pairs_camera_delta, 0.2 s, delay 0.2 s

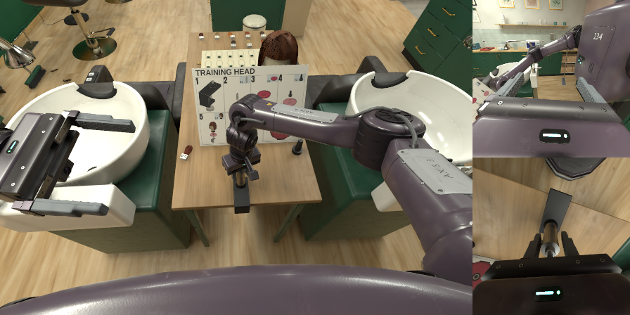R 15 58 761, 0 54 84, -90 36 -24, 40. L -163 8 292, 100 8 3, -6 87 -48, 110. Base. Head -3 57. Camera 755, 0 -55 -84

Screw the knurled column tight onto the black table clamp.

R: position x=+1 y=+0 z=+0 rotation rx=-0.1 ry=-26.1 rz=-40.4 | L: position x=+0 y=+0 z=+0 rotation rx=+0.1 ry=+0.0 rz=+0.0 | base forward=+0 left=+0 turn_left=+0.0 | head pan=-0.1 tilt=+0.0
